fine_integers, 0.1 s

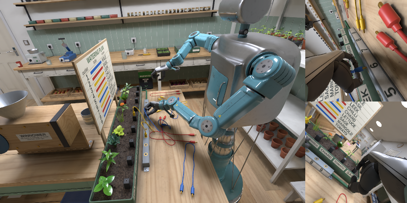R 445 -332 175, 36 0 -93, 93 0 36, 12, tips 17 28 106, 18 66 108, 6 44 74. L 550 -63 66, 86 23 -46, -28 96 -5, 1, tips 17 -35 106, 23 -56 108, 6 -46 61. Base. Camera 479 717 652, 1 -84 -54, -100 3 -7
44450,-33159,17543,20172,20202,3734,1207,1737,2763,10645,1766,6584,10801,617,4356,7417,55033,-6339,6577,-3251,20245,1290,137,1745,-3468,10577,2349,-5624,10759,627,-4586,6098,0,0,0

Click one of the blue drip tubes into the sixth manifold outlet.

44442,-33156,17527,20171,20204,3732,1240,1696,2676,10701,1761,6598,10807,616,4358,7431,55029,-5740,6481,-3233,20245,1310,0,1954,-4492,10154,2065,-4483,10030,627,-4540,6133,12,-1,0
